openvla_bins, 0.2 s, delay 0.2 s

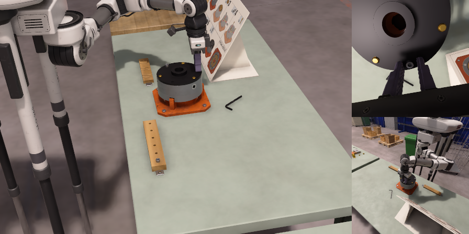R 77 -181 1810, 6 83 55, -7 -55 83, 24. Base. Camera 976, -6 -83 -55

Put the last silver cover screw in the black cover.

122 132 108 126 105 113 62 128 128 128
